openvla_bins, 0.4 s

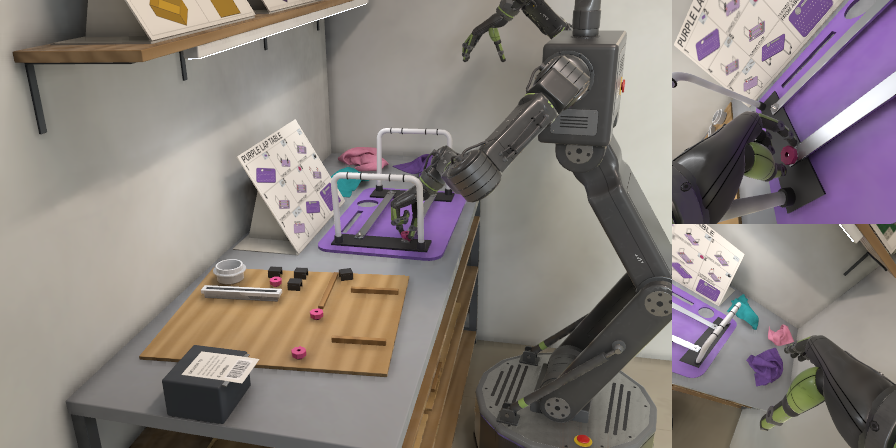R 463 -518 2170, 6 93 36, -90 -11 42, 96, tips 15 -12 123, 21 106 124, 4 106 125, -13 107 122, -28 104 102. L 186 22 1843, 0 97 24, 95 7 -31, 7, tips -3 -31 124, 32 -61 125, 6 -45 70, -10 -41 62, -21 -40 56. Base. Camera 742, -5 -93 -36

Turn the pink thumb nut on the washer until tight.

128 128 128 128 128 128 255 128 128 128 128 128 128 128 128 128 128 128 128 128 128 128 128 128 128 128 128 128 49 142 131 128 115 125 128 128 128 128 128 128 128 128 128 128 128 128 128
